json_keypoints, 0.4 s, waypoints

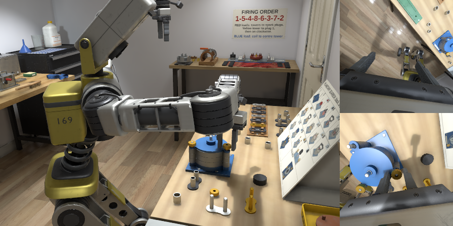R 432 -161 922, 1 1 -100, 73 -68 0, 36. L 339 340 1229, 0 0 -100, 0 -100 0, 110. Base. Camera 54 -972 1366, 21 91 -35, 97 -24 -3
{"right": {"points": [430.6, -161.6, 1042.2, 411.3, -141.5, 922.2, 452.1, -179.6, 922.2]}, "left": {"points": [338.6, 340.0, 1349.4, 338.8, 275.0, 1229.4, 338.6, 405.0, 1229.4]}, "base": [0.0, 0.0, 0.000]}

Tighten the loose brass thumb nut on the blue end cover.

{"right": {"points": [431.9, -161.2, 1042.5, 404.7, -165.9, 922.4, 459.5, -155.5, 922.6]}, "left": {"points": [338.4, 340.1, 1349.4, 338.7, 275.1, 1229.4, 338.5, 405.1, 1229.4]}, "base": [-0.2, 0.0, 0.000]}
